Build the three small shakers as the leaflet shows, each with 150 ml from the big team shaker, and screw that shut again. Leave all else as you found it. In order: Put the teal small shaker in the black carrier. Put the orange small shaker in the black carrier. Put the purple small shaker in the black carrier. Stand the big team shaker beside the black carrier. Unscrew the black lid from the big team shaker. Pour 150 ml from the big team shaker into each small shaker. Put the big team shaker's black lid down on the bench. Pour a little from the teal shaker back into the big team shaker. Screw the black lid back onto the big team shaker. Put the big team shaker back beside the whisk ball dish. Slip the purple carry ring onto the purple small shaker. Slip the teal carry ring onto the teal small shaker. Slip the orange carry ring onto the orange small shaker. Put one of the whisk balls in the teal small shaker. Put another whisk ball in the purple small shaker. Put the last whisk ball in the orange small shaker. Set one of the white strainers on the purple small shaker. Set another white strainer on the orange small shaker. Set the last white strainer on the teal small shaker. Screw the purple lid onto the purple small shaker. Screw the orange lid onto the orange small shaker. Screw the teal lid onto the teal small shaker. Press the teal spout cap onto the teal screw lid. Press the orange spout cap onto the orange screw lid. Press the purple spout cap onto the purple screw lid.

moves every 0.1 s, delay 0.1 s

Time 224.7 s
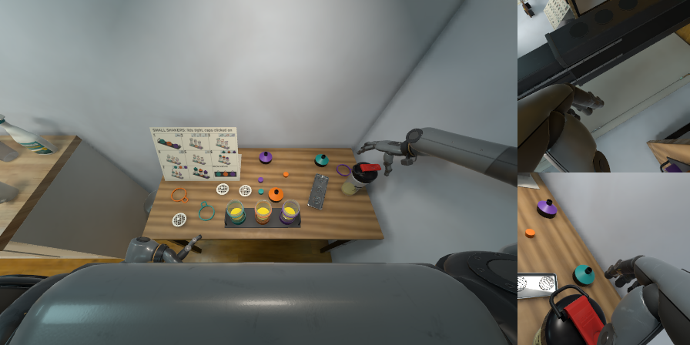C558 R621650357501600494456506590096t517478617i530615619m506615620r481615616e623552265 L448680273586523545455494589096t517520618i530388621m506385620r481386617e385591229 E500558

Rt500502501i500498501m500499500r500495501
Rt500504503i499495503m500497502r503470503
Rt500507504i499494504m500494504r506434482
Rt500507503i499494503m500493504r505435455
Rr503461454
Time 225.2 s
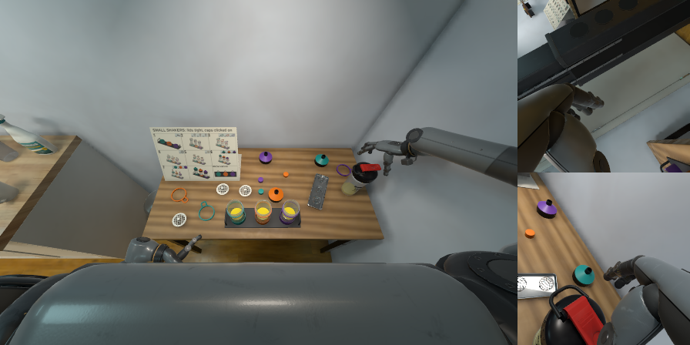C558 R621649357501600494457506590096t517482620i530611621m506613622r484579617e623552266 L448680273586523545455494589096t517520618i530388621m506385620r481386617e385591229 E500558

Ri500498501r500489472
hold
Rr500500494
hold
hold
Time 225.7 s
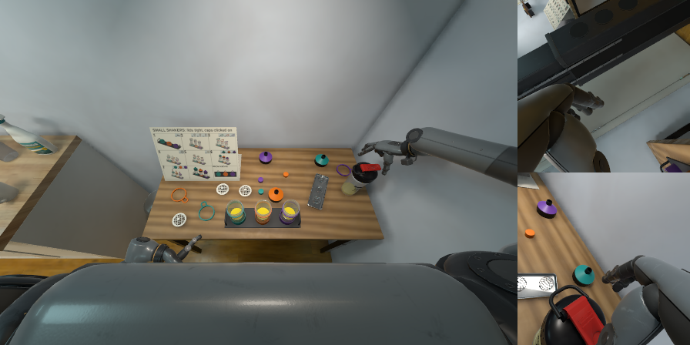C558 R621650357501600494457506590096t517487622i529607623m506607624r487540570e623552266 L448680273586523545455494589096t517520618i530388621m506385620r481386617e385591229 E500558

Re501507496
Re502515490
Re502519489
R501500499e501518490
Re500519490
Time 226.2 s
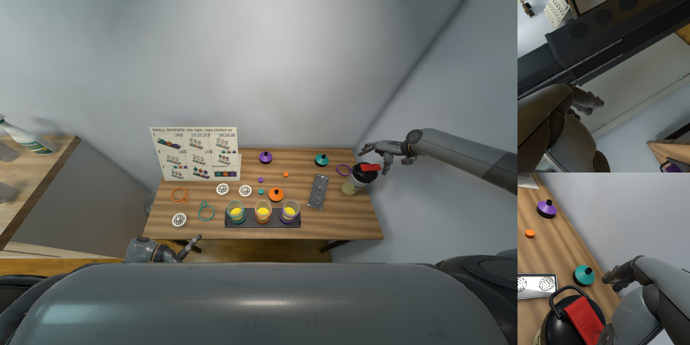C558 R621649357501600493456507590096t517487622i529606623m506607624r487540567e624556262 L448680272586523545455494589096t517520618i530388621m506385620r481386617e385590229 E500558

Re499521490
Re497524489
Re495527489
R501501499e494528491
Re492528492
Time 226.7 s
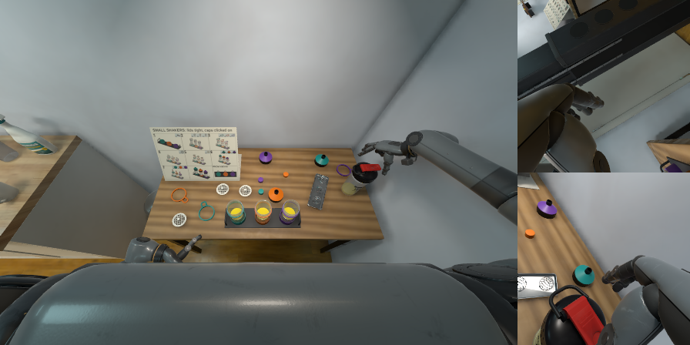C558 R621649357501600494456506590096t517487622i529606623m506607624r487540567e622572255 L448680273586523545455494589096t517520618i530388621m506385620r481386617e385591229 E500558

Re489530493
Re486531495
Re483531497
R500501499e482529500
R500501499499500500500e487520500
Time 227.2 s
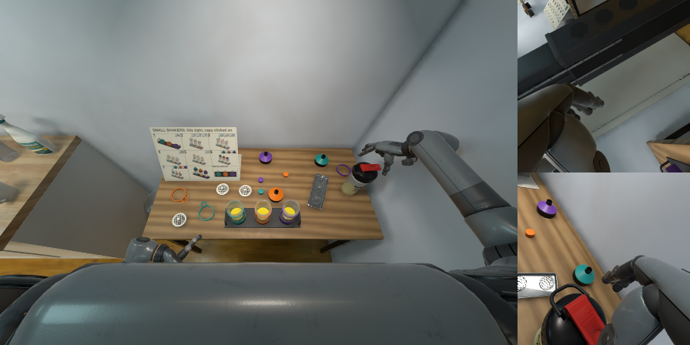C558 R621649357501600494456506590096t517487621i529606623m506607624r487540567e616586253 L448680273586523545455494589096t517520618i530388621m506385620r481386617e385591229 E500558

hold
hold
hold
hold
L497497500499496503500
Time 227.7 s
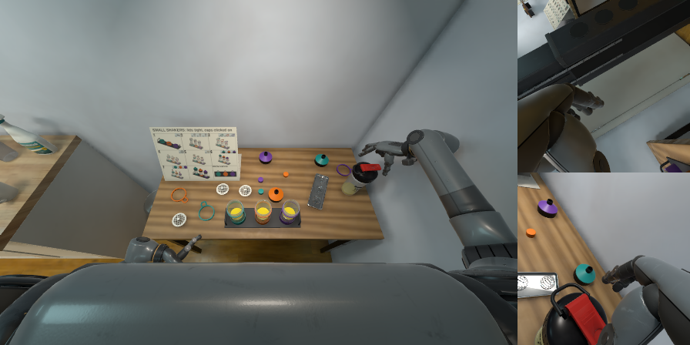C558 R621649357501600493456507590096t517487622i529606623m506607624r487540567e613590253 L448680273586523545455494589096t517520618i530388621m506385620r481386617e385590229 E500558

L495495501497491505500
L493493501495488507500
L491492502494486508500
L490491502494485508500
L491491502493485508500
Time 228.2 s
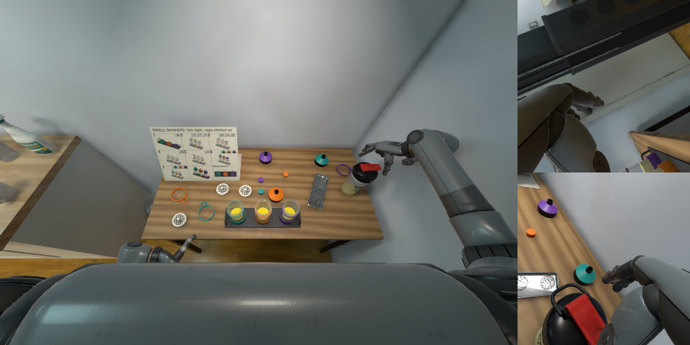C558 R621649357501600493456507590096t517487622i529606623m506607624r487540567e613590254 L445678274575535557441494581096t517520618i530388621m506385620r481386617e381583223 E500558

L491492502492485508500
L491492502492485507500
L491492503492485507500
L491493503492485506500
L491493503491485505500
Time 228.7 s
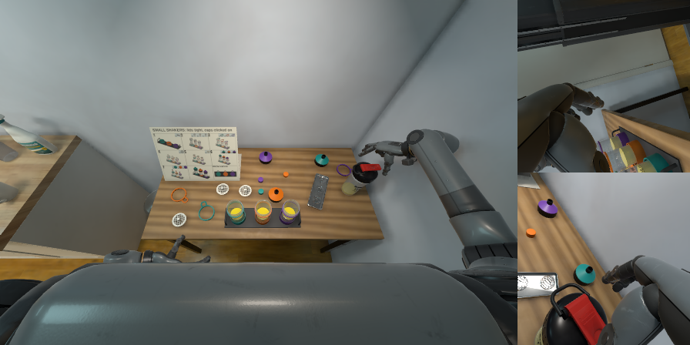C558 R621649357501600493456507590096t517487622i529606623m506607624r487540567e613590254 L439674276550554568422495562096t517520618i530388621m506385620r481386617e378571215 E500558

L491493503491485505500
L491494504491486505500
L491494504490486504500
L491494504490485504500
L491494504490485503500
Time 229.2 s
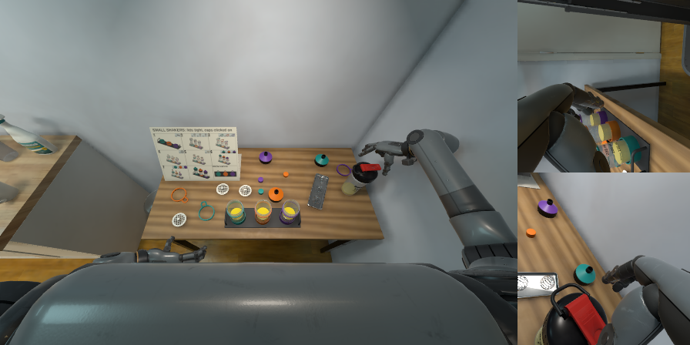C558 R621649357501600493456507590096t517487622i529606623m506607624r487540567e613590254 L433671278525570567408496539096t517520618i530388621m506385620r481386617e376562213 E500558

L491495504490485502500
L491495505490485502500
L491495505490485502500
L490496504489485501500
L490496505489485500500
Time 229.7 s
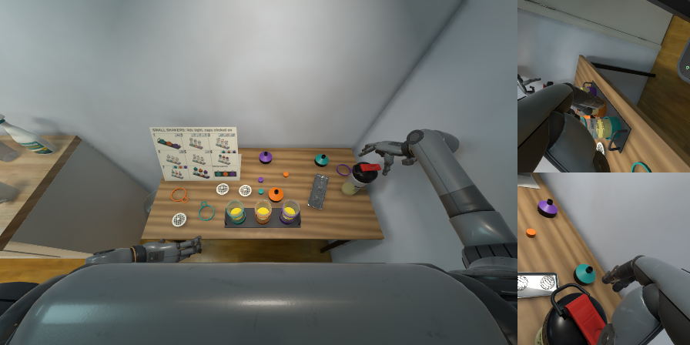C558 R621649357501600493456507590096t517487622i529606623m506607624r487540567e613590254 L427668280504583556401496512096t517520618i530388621m506385620r481386617e375556213 E500558

L490496505490485499500
L490496506490486499500
L490496505490486498500
L490497505490485498500
L489498506490485497500
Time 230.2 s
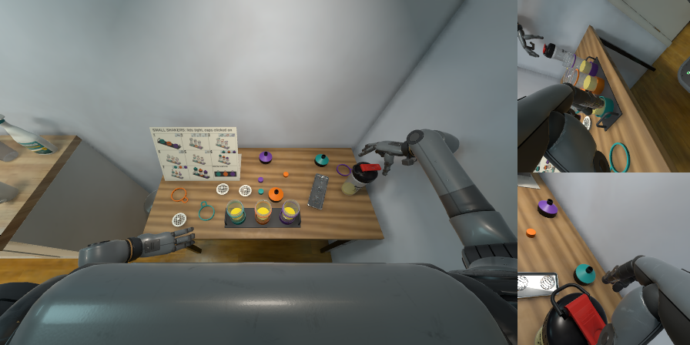C558 R621649357501600493456507590096t517487622i529606623m506607624r487540567e613590254 L420666282492593535402498481096t517520618i530388621m506385620r481386617e373549218 E500558

L489498506490485496500
L489498505490485496500
L489498505490485496500
L488498505491486495500
L488499505491486494500
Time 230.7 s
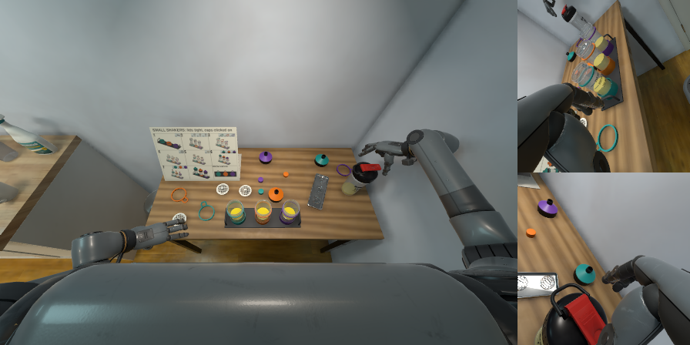C558 R621649357501600493456507590096t517487622i529606623m506607624r487540567e613590254 L415666284492598516410499457096t517520618i530388621m506385620r481386617e372546223 E500558

L488499505491486494500
L490499504494488495500
L493500503496492497500
L497500501498496498500
hold
